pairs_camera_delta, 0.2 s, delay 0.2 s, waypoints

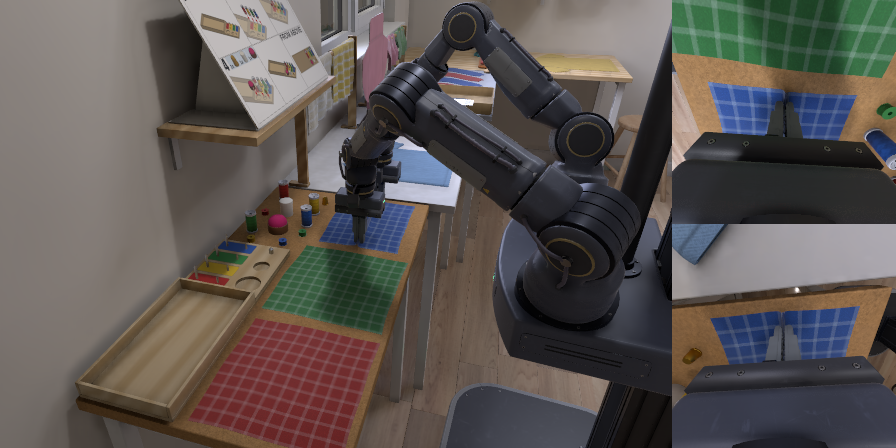R 117 -60 1373, 1 87 50, 95 14 -27, 2. L 58 32 1213, 1 86 50, -95 -14 27, 2. Base. Camera 1405, -1 -87 -50

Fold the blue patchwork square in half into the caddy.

R: position x=-1 y=-25 z=-14 rotation rx=+0.1 ry=-0.8 rz=-0.3 grip=-1 | L: position x=+0 y=-25 z=-15 rotation rx=-0.4 ry=-0.6 rz=-0.5 grip=-2
